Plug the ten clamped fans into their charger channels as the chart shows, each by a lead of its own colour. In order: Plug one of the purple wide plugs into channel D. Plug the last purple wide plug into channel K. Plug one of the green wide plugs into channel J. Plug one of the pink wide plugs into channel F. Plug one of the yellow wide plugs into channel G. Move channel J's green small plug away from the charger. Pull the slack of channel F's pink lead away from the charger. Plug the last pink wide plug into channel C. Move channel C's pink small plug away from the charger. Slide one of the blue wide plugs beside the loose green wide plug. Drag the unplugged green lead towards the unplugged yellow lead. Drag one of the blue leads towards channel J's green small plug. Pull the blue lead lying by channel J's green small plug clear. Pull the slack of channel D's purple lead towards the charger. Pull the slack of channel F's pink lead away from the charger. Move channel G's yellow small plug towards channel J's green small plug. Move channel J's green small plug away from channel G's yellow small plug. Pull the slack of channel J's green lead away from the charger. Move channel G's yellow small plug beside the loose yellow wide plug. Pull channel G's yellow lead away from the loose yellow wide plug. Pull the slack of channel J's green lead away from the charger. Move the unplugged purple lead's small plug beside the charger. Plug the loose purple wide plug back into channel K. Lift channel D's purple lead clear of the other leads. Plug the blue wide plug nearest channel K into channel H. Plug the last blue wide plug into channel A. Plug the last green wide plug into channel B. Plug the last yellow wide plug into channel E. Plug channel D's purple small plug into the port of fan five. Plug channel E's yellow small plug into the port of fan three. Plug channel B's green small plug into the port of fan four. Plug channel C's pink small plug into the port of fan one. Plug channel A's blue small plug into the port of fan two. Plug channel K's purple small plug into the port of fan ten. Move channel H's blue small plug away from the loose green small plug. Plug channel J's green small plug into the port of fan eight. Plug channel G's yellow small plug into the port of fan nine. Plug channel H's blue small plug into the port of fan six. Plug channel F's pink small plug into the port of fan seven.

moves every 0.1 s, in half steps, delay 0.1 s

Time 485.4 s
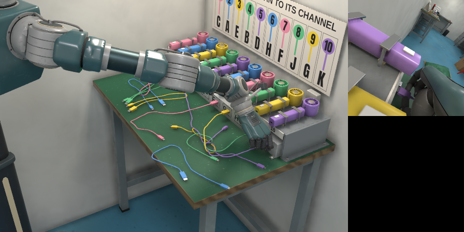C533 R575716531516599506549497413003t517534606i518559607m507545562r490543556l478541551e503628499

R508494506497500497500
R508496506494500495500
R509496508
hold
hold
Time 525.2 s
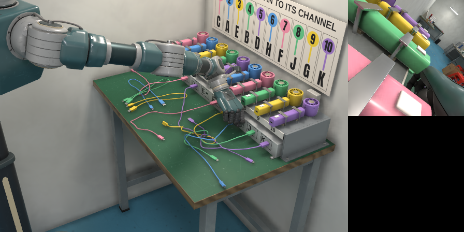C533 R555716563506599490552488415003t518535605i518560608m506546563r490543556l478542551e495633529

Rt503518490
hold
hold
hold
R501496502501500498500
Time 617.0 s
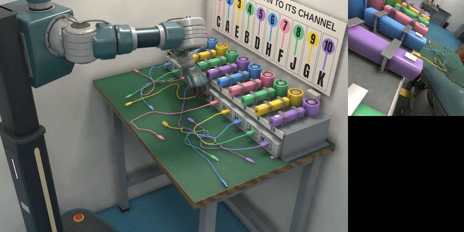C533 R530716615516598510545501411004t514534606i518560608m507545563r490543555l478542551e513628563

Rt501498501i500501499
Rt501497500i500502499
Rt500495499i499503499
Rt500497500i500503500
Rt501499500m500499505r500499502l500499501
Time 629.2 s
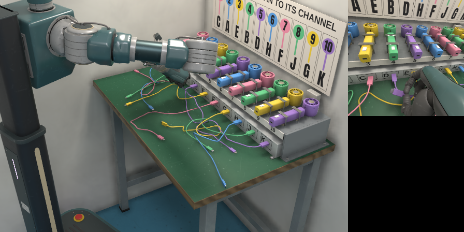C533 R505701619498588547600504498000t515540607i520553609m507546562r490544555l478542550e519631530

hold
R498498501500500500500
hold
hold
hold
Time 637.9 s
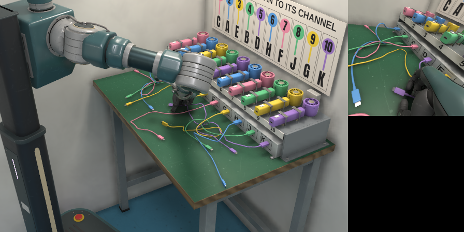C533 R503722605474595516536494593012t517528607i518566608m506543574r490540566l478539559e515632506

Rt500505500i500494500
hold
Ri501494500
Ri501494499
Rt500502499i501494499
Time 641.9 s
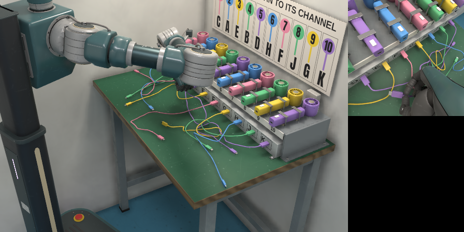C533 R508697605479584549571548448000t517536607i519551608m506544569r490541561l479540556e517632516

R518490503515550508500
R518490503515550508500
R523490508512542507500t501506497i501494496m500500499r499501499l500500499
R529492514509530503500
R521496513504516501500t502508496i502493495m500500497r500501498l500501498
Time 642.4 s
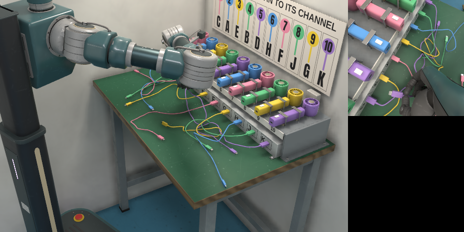C533 R515695607497577564542559431000t517536607i519551608m506544569r490541561l479540555e517633515

hold
hold
Rt501505498i501496498
R498498501502502499500
R498498501506510505500i501495497m500500502r500500501l500499501
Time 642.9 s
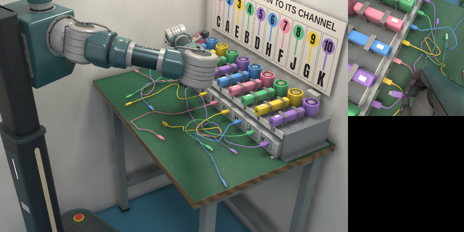C533 R517695608500576565538560430000t517537607i519550608m506544566r490542559l479541554e517633516

R501498502509520508500
R501498502511526509500
R499498502509526510500
R498498501506518506500
hold
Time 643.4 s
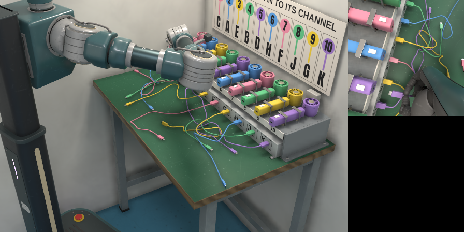C533 R518694609507572569523566429000t517536607i519551608m506544568r490542560l478540555e517634515

R498498501t501506497i501494496
hold
R501500502t502508496i502493495m500500499r500500499l500501499
R518502511493502496500
R537502520485502492500t501507497i501494496m500501498r499500498
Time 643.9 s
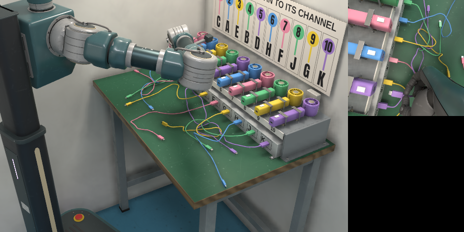C533 R518694609508571570520568429000t517537607i519550608m506544568r490542560l478540554e517634515

R534502523488502493500t501505498i501495497m500500499r499500500
R521500514
R509498503m500500502r500500502l501499501
R504498501
R503498503
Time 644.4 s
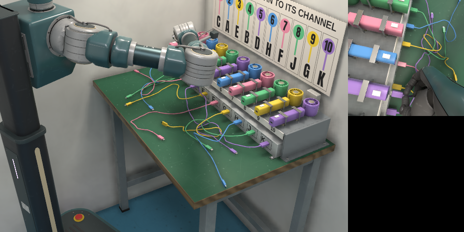C533 R526695613512575565521562424000t517536607i519551608m507544567r490541560l478540554e518635522

R501500504
R503498503
R505498503i501495497m500500501l500500501
R506498505r500500501
R508498506
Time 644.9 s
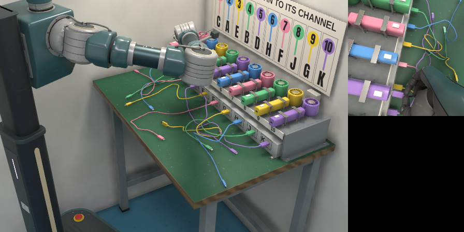C533 R526695613512576564521562424000t516537607i519551608m507544568r490541561l479540555e518635522

Rm500500501
Rr500499501l501500501
Rm500500501
hold
hold
R502498499
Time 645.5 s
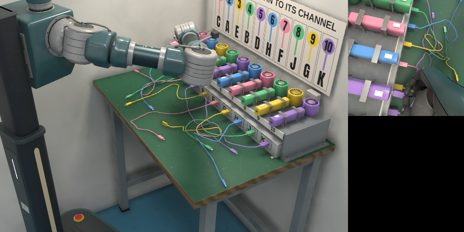C533 R526695614512576564521562424000t515537607i519551608m507544570r490541562l479540556e518635523

R498498499
R494498495
R490496495
R488494493
R488492495e501490496
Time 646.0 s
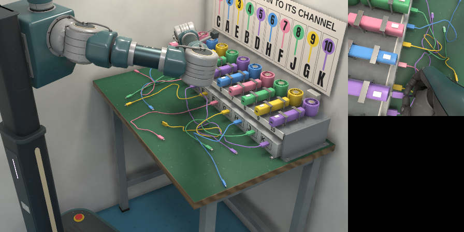C533 R526695613512575565521562424000t516537607i519551608m507544570r490540562l479540556e518635522

R496494499
R501496502r500500499l500500499
R503498503
R503498503m500500499
R503498503
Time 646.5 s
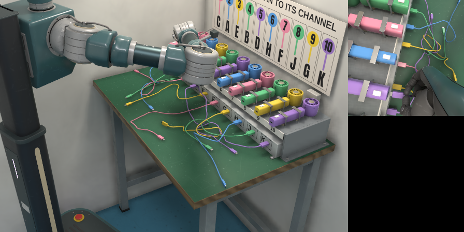C533 R526694613512575565521562424000t516537607i519551608m507544570r490540562l479540556e518633522

R501498504
R501498504
R503498503
R505500503r500501500
R507500504
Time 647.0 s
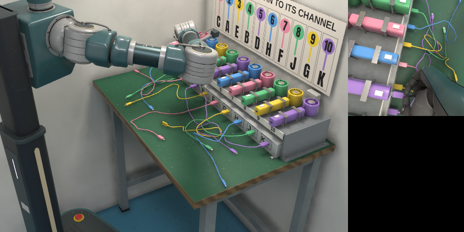C533 R526694613512576565521562424000t515537606i519551608m507544569r490540561l479540556e518634522

Rm500500501
Rl500500501
Rr500500501
Rt503506497i501494496
Rt504506497l501500500
R501496502t504507497i502493496r500500499
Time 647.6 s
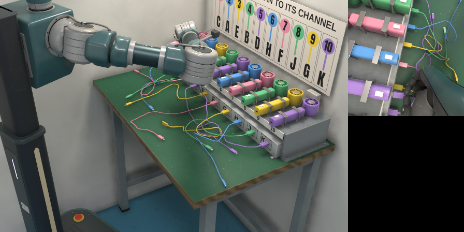C533 R527694613512576564521562424000t514537606i519551608m507544569r490541562l478540556e518634523

R496496499
R493496496t504507496i501492495m500500499l500500499
R488500493
R488504493
R488510495t504507497r500500499
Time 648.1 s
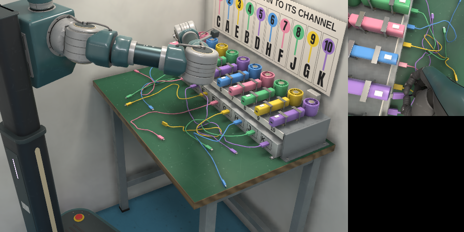C533 R526694613512575565521562424000t514538605i519550608m507544569r490541561l479540556e518634522

R495508497t504508497m500500498r500501498l500501499
R501502502i502492495m500500497l500501498
R503498503t505509496i502491494r500501497
R504498505t505510496m500500497l500501498
R503498503r500501497l500501498
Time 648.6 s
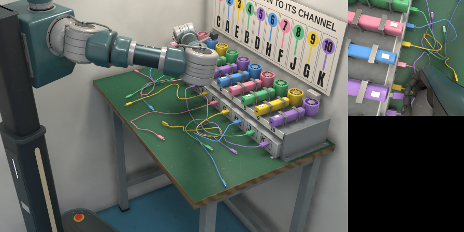C533 R526696613512575565521562424000t514537606i519550608m507544566r490542559l478541554e518634522

R503498503m500501498
Rl500500499
R502498501
R503498503
R503498503
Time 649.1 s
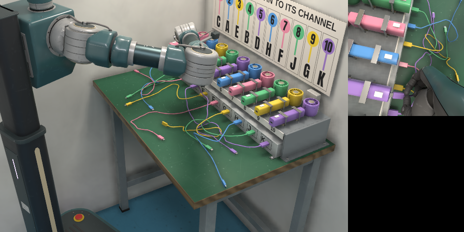C533 R527696613512575565521562424000t514538606i519550608m507545563r490543556l478541552e518634522

Rt505511495i502489493m500500499
Rt505513493i503488491
Rt505515492i503486489
Rt505514492i503487490
Rt505511495i502489493m499500501r499500501l501500500
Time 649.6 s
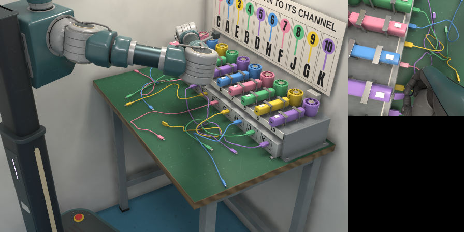C533 R527696614512575565521562424000t514538606i519550608m507545563r490543556l478541551e518634523

R493498496t505507497i502492495m499500503r500499502l501499501
R486498494t504504498i501495496m500499504r500499503l501499503
R480500489i501495496m500499505r500499503
R475500487r500499503l500499503
R460496479t504506498i501494496l500500501
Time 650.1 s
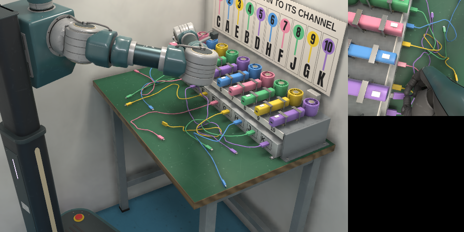C533 R525696612512575565521562424000t514537606i519550608m506544567r490542560l479540554e518634522

R450494473m500501500r499500500
R463494480t504507498i501493496m500501499r500501499l501501499
Rt505507497i502493495m500501498r500501498
Rt504508497i501492495m500500498l500500498
Rm500500498r500500498
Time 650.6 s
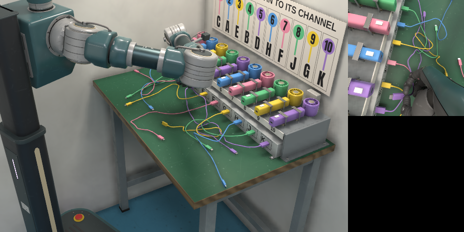C533 R518695608512575565521562424000t514538606i520550608m506545567r490542560l479541554e517634518

Rt504504499i501495497r500500499
R493502498498498501500t504504498m500500501r500500501l501500501
R477516494487490500500m500499502
R462532491475482501500
R453540491469478501500t504506498i501494496l500500501
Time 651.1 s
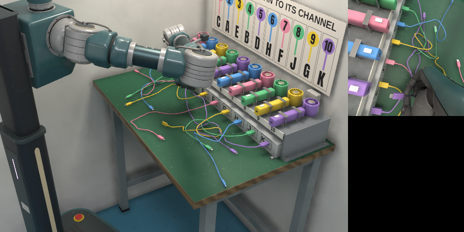C533 R515697607509579561524557422000t514537606i519550608m507544567r490542560l479540554e517634520

R455544491468478499500
R455546491468478497500t504507497i501493495m500501500l500500499
R457548490466480498500
R460550493467484495500t504508496i501492494m500501498r500500498e496518564
R465552496470488492500t504507497i498495496
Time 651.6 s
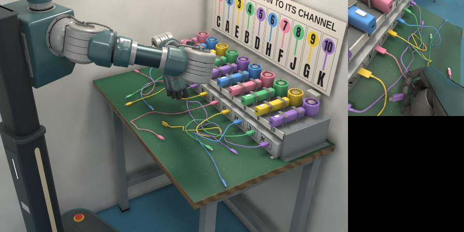C533 R504710604500593537540533415000t515538606i523549608m507544567r490542560l479540554e517639532

R470550497474490489500t503507497i498494496m500500499
R474546495474490491500t503505498i499496497m500500501r500500501
R482538497481494491500m500499502l500500501
R492528500488498493500
R496516499
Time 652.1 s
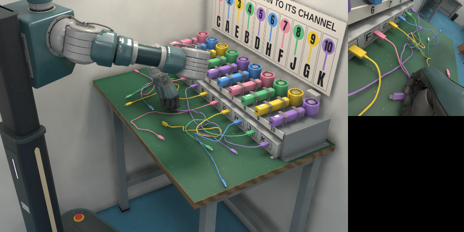C533 R499722603506598516549512413000t514538606i520550608m507544567r490542559l478540554e515645547

Rm500500501r500499501l501500501
hold
hold
Rt504504498m500500501r500500501
Rt504501499i500499498m500500502r500500502l500500501
Rt503495500i498508499m500500504l500500502
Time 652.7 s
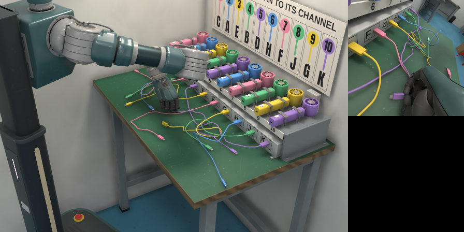C533 R499723602506599515549510413000t514538606i520550608m507544568r490541561l479540555e514647549

Rt503491502i498514500m500500505r499501503l500500503
Rt502491502i498514500r500500502l500500502
Rt501495500r500500502l500500502
Ri499503500
Rt500500499r500499501l500499501
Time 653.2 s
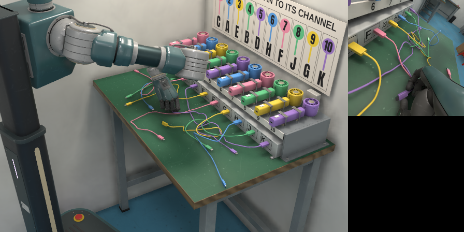C533 R499723602506599515549510413011t518528607i518565607m507544574r490541564l478540558e514647549

Rr500499501
Rr500499501
Rl501500501
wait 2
R498488501500498500500
R498478499498494501500e507474502
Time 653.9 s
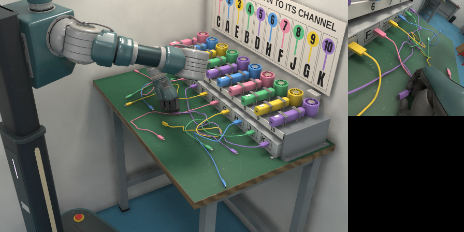C533 R499723602506599515549510413011t518528606i517566608m507544574r490540566l479539560e514647549

R497476497498476501500e511458501
R496484495499456498500
R498490492499444496500
R499492490499442496500
R500492492501442498500
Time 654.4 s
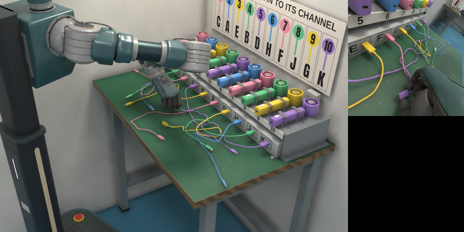C533 R498719602503599515566509426011t518528606i517566608m507544574r490540566l479539560e516639547

R500494494501442498500
R498494492501442498500
R498494492501442498500
R498494492501442498500
R500494494501446496500
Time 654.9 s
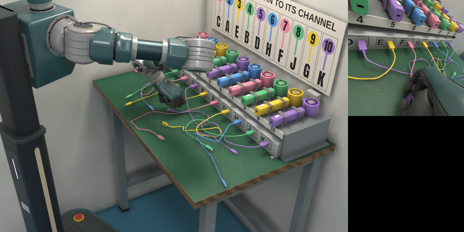C533 R499718600496599516596508473011t518528606i517566608m507544574r490540566l479539560e518634538

R499494496501466498500
R498496499
hold
hold
R501498496500476500500
